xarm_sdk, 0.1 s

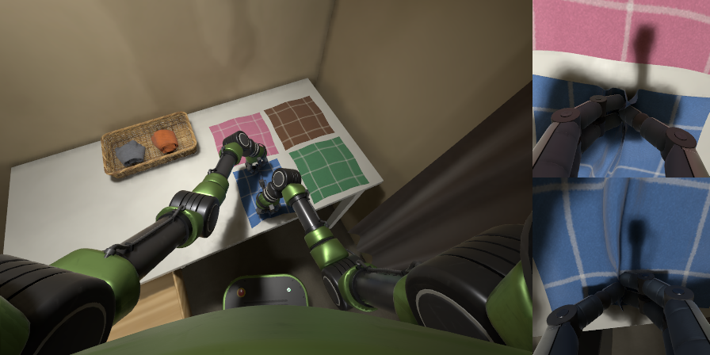R 427 -31 815, 1 -4 -100, 34 -94 4, 0, tips 0 -5 142, 12 7 144, -12 7 145. L 626 10 815, 0 0 -100, 34 -94 0, 0, tips 0 6 143, 12 -6 145, -12 -6 145. Base. Head -3 62. Camera 98 -3 1724, 47 -2 -88, -5 -100 0
right.set_servo_cartesian([426.6, -31.1, 814.7, 177.5, 0.1, 19.8])
right.set_gripper_position(0)
right.move_thumb(0.0, -4.9, 141.8)
right.move_index(11.5, 7.1, 144.4)
right.move_middle(-11.5, 7.0, 144.5)
left.set_servo_cartesian([625.8, 10.2, 815.3, -180.0, -0.2, 19.6])
left.set_gripper_position(0)
left.move_thumb(0.0, 6.5, 142.7)
left.move_index(11.5, -5.7, 144.8)
left.move_middle(-11.5, -6.0, 144.8)
base.move(0.0, 0.0, 0.0)
head.move(-3.0, 62.0)

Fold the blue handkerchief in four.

right.set_servo_cartesian([427.1, -31.6, 814.0, 176.4, 0.1, 19.8])
right.move_thumb(0.0, 2.3, 138.8)
right.move_index(11.5, 0.1, 141.9)
right.move_middle(-11.5, -0.1, 142.1)
left.set_servo_cartesian([625.7, 10.2, 814.0, -179.9, -0.1, 19.6])
left.move_thumb(0.0, -2.9, 138.5)
left.move_index(11.5, 2.1, 140.8)
left.move_middle(-11.5, 1.9, 140.9)
base.move(-0.1, 0.0, 0.0)
